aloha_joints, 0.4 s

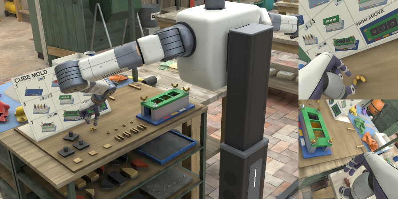R joints -42 74 32 120 90 -53 -27, 398 -376 203, 0 0 -100, 74 67 0, 35, tips 15 22 125, 24 71 125, 6 72 125, -10 40 66, -22 39 60. L joints 66 56 -104 108 23 -64 101, 514 283 61, 0 0 -100, -93 -38 0, 10, tips 15 -29 124, 15 -65 126, 6 -43 74, -10 -40 66, -21 -39 60. Torso joints 816. Base. Camera -837 1092 861, 69 -59 -41, -67 -75 -4
[1.157, 0.973, -1.823, 1.890, 0.403, -1.125, 1.771, 0.11, 0.015, -0.029, 0.124, 0.015, -0.065, 0.126, 0.006, -0.043, 0.074, -0.010, -0.040, 0.066, -0.021, -0.039, 0.060, -0.735, 1.290, 0.559, 2.101, 1.573, -0.918, -0.475, 0.36, 0.015, 0.022, 0.125, 0.024, 0.071, 0.125, 0.006, 0.072, 0.125, -0.010, 0.040, 0.066, -0.022, 0.039, 0.060, 0.816, 0.000, 0.000, 0.000]

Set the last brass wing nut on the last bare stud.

[1.131, 0.952, -1.832, 1.880, 0.358, -1.109, 1.775, 0.11, 0.015, -0.029, 0.124, 0.015, -0.065, 0.126, 0.006, -0.044, 0.074, -0.010, -0.040, 0.065, -0.021, -0.039, 0.060, -0.735, 1.290, 0.559, 2.101, 1.573, -0.918, -0.476, 0.36, 0.015, 0.022, 0.125, 0.024, 0.071, 0.125, 0.006, 0.072, 0.125, -0.010, 0.040, 0.065, -0.021, 0.039, 0.060, 0.816, 0.000, 0.000, 0.000]
